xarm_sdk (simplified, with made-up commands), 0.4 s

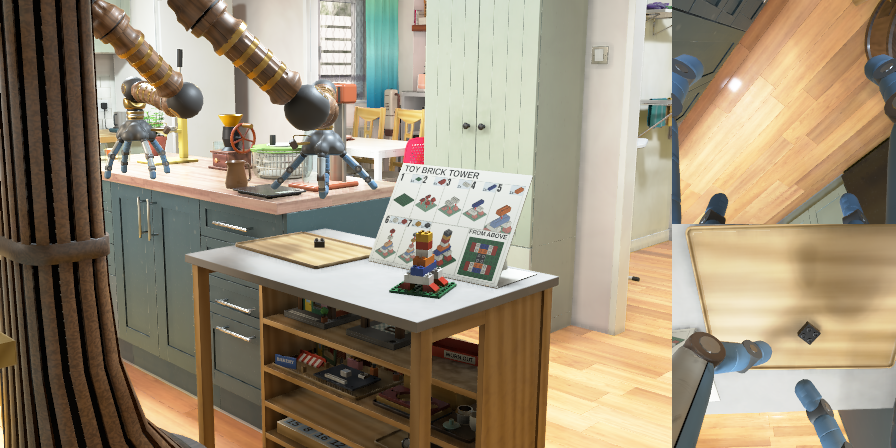R 678 -71 180, -1 -1 -100, 70 71 -2, 41, tips 0 -30 179, 144 0 159, 0 31 179, -146 0 157. L 454 675 187, 0 0 -100, 0 -100 0, 195, tips 0 110 179, 110 0 179, 0 -110 179, -110 0 179. Base. Camera -770 -1884 529, 62 76 -19, 77 -64 0
right.set_servo_cartesian([678.0, -71.4, 180.3, -179.1, 0.1, 135.2])
right.set_gripper_position(180)
right.move_thumb(0.0, -30.5, 178.8)
right.move_index(144.5, 0.0, 159.0)
right.move_middle(-0.2, 30.5, 178.6)
right.move_ring(-146.3, 0.0, 157.1)
left.set_servo_cartesian([454.2, 675.3, 186.7, 180.0, 0.1, 0.0])
left.set_gripper_position(850)
left.move_thumb(0.0, 109.7, 178.8)
left.move_index(109.8, 0.0, 178.8)
left.move_middle(0.0, -109.8, 178.8)
left.move_ring(-109.8, 0.0, 178.8)
base.move(0.0, 0.0, 0.0)

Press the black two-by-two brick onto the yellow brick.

right.set_servo_cartesian([696.5, -24.4, 92.1, -180.0, 0.0, 140.4])
right.set_gripper_position(179)
right.move_thumb(0.0, -30.7, 178.8)
right.move_index(146.6, 0.0, 157.4)
right.move_middle(-0.2, 30.6, 178.5)
right.move_ring(-146.4, 0.0, 157.0)
left.set_servo_cartesian([454.1, 675.5, 186.6, 180.0, 0.1, 0.0])
base.move(0.0, 0.2, 0.0)
